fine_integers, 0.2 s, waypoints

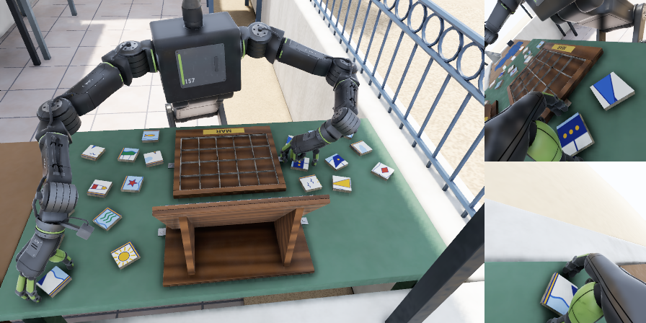R 646 -541 4, 1 -1 -100, 66 -75 2, 79, tips 15 -1 124, 24 93 125, 6 94 125, -10 40 66, -22 39 59. L 422 205 13, 0 0 -100, 50 87 0, 79, tips 15 0 124, 24 -94 126, 6 -94 125, -10 -40 66, -22 -39 59. Base. Camera 1139 -234 793, -68 22 -70, 29 96 3
64576,-54135,406,29301,10975,164,7931,1486,-74,12435,2352,9349,12516,616,9365,12543,-965,4043,6562,-2154,3895,5936,42218,20495,1261,-8127,-30326,-25,7911,1508,21,12409,2381,-9386,12570,591,-9396,12535,-985,-4031,6573,-2170,-3916,5928,0,0,0

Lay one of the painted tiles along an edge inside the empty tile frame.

64466,-54002,186,29342,11047,69,7900,1560,-87,12439,2356,9354,12514,658,9321,12569,-967,4043,6564,-2142,3901,5929,42254,20473,384,-8239,-30366,68,7927,1528,-16,12395,2306,-9350,12543,590,-9412,12536,-987,-4039,6565,-2154,-3916,5917,-13,-6,1
